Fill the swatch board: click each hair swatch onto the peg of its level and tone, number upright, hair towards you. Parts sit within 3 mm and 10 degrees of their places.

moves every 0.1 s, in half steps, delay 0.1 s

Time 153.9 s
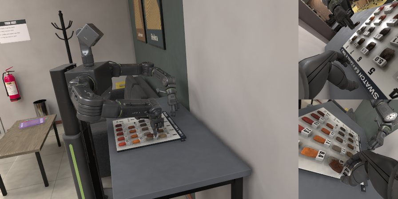C518 R491638530500600499513501599022t513520605i520555605m505555605r491536547l482536543e434572465 L520638590500600500494500600052t512493605i520429605m505428605r492466555l482467549e486582678

R428498644503478500500 L520500593
R428500641503478500500 L514500566
R428500641501478501500 L507500543501502501500
R428500641501478501500t501524492i498487496e602498583 L502500523
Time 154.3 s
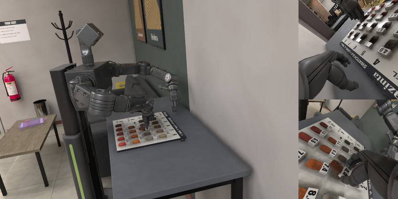C518 R480638554500600499501501600022t513520605i520555605m505555605r491536547l482536543e446571471 L524638607500600500496500600052t512493605i520429605m505428605r492466555l482467550e479582687

R428502641500478500500e605500597 L501498510e500502500
R431506636501478499500e598506605 Le501498499
R436508626503480500500e586516609
R446514606503484500500e568524598
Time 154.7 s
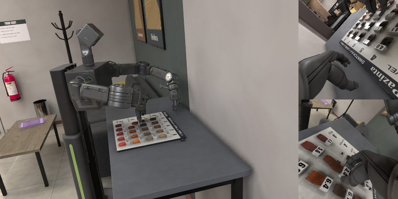C518 R469638578500600499488501599022t513520605i520555605m505555605r491536547l482536543e463571486 L525638610500600500497500600052t512493605i520429605m505428605r492466555l482467550e479582688

R455518587503486500500e551526586
R467518562
R477514540501494499500
R486510521
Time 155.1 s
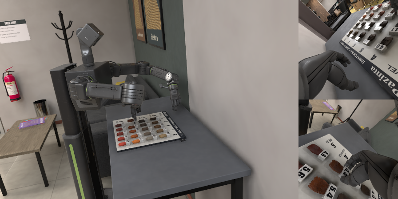C518 R461641593500600500479500598022t513520605i520555605m505555605r491536547l482536543e473574501 L525638610500600500497500600052t512493605i520429605m505428605r492466555l482467550e479582688

hold
hold
hold
hold
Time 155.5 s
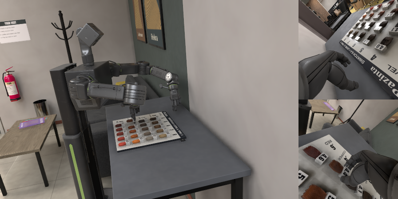C518 R460642596500600500478500598022t513520605i520555605m505555605r491536547l482536543e474576504 L525638610500600500497500600052t512493605i520429605m505428605r492466555l482467550e479581688

hold
L497498497
R499500496
L499498496
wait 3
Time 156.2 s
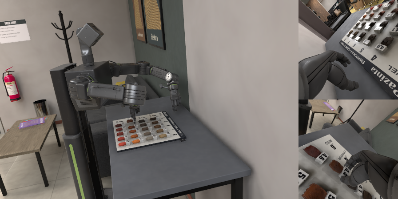C518 R460642596500600500478500598022t513520605i520555605m505555605r491536547l482536543e474576503 L525638609500600500497500600052t512493605i520429605m505428605r492466555l482467550e479582688

R497502497t503527490i498485495m500487494
R497504497500502500500t503531488i498483494m499485493
R496506498t503532487
R496506498i497483494
R497508500t504532487
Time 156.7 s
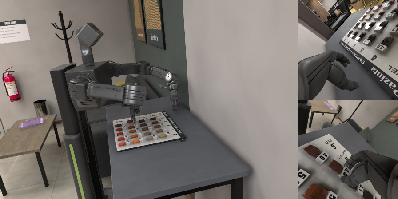C518 R460643596500600500479500598022t512520605i521555605m505555605r491536547l482536543e474577503 L525638609500600500497500600052t512493605i520429605m505428605r492466555l482467550e479582688

R497512500
R497516500
R497518497
R499522499
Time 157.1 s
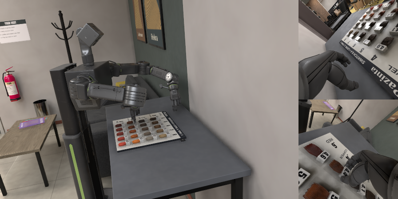C518 R460645596500600500479500598022t513521605i519555605m505555605r491536547l482536543e474578503 L525638609500600500497500600052t512493605i520429605m505428605r492466555l482467550e479582688

R499526499
R499530499
R497534497
R497534497
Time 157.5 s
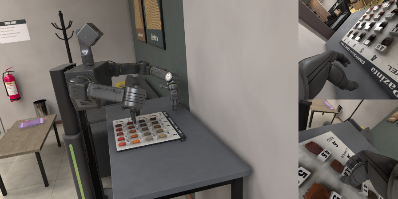C518 R460647596500600501479500598022t513520604i518555605m505554604r491536547l482536543e474580504 L525637609500600500497500600052t512493605i520429605m505428605r492466555l482467550e479581688

R499530496
R499520496
R499512496
R499502496
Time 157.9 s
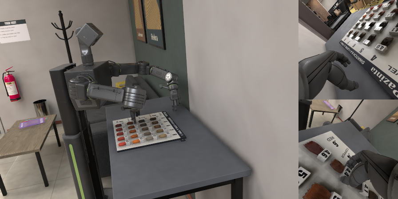C518 R460648596500600500479500598022t512519604i518554605m505553603r491536547l482536543e474580504 L525638609500600500497500600052t512493605i520429605m505428605r492466555l482467550e479582687

R499496496 L499498499
R499492496
R499490496
hold
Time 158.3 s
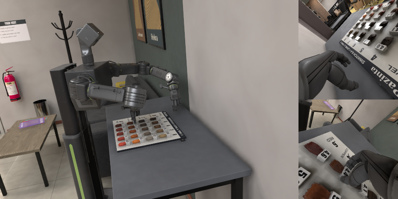C518 R460647596500600500479500598022t513520604i518555605m505554604r491536547l482536543e474580503 L525638609500600500497500600052t512493605i520429605m505428605r492466555l482467550e479582688

hold
hold
R497498497t502524492i499487496m500488495 L494494505
R497500497500500500500t500508498i500495499m500496499 L488488514
Rt500499500i500501500m500501500 L483480526
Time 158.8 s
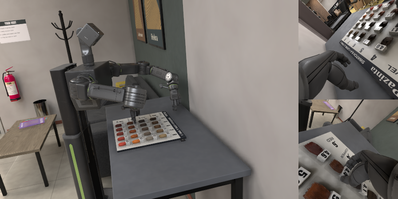C518 R460647596500600500479500598022t513520605i519556606m505555605r491536547l482536543e474580503 L525637610500600500497500600052t512493605i520429605m505428605r492466555l482467550e479581688

Rt500499500i500501500 L479474536
R499488499t500498500i500502500m500502500 L474466548
R497476497t500498500i500502500m500502500 L469460558
R499460484t500495500i500505500m500505500r500499501l500499501 L466454564
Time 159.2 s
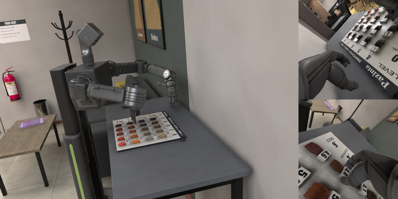C518 R460646596500600500479500598027t513518605i519558606m505558605r491536547l482536543e473579503 L521633616500600500497500600052t512493605i520429605m505428605r492466555l482467550e475580693

R503452468t500491500i500510500m500510500r500500503l501498502 L466454566
R510446445t500489500i501512500m500513500r500498505l501497504 L464452565
R513442426t500492500r500499503l501499504 L464454565
R519438402t500496500r501498503l500499503 L464452565
